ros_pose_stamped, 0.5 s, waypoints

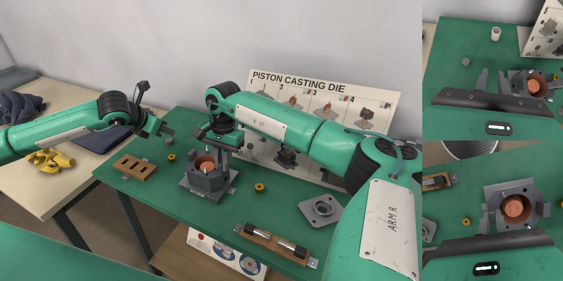R 609 -1 97, -14 4 -99, 20 98 1, 14. L 668 195 148, 64 -23 -73, -34 -94 0, 23. Base. Camera 89 -202 622, 73 32 -61, 34 -94 -9
right_pose: {position: {x: 0.6090, y: -0.0011, z: 0.0972}, orientation: {x: -0.102, y: -0.992, z: -0.011, w: 0.070}}
right_gripper: {position: 0.0139}
left_pose: {position: {x: 0.6678, y: 0.1954, z: 0.1482}, orientation: {x: 0.917, y: -0.162, z: 0.360, w: 0.063}}
left_gripper: {position: 0.0229}
base: {forward: 0.0000, left: 0.0000, turn_left: 0.000}

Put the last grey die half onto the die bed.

right_pose: {position: {x: 0.6080, y: -0.0014, z: 0.0977}, orientation: {x: -0.102, y: -0.992, z: -0.010, w: 0.070}}
right_gripper: {position: 0.0247}
left_pose: {position: {x: 0.6669, y: 0.1952, z: 0.1493}, orientation: {x: 0.916, y: -0.163, z: 0.360, w: 0.063}}
left_gripper: {position: 0.0234}
base: {forward: 0.0001, left: 0.0000, turn_left: 0.000}
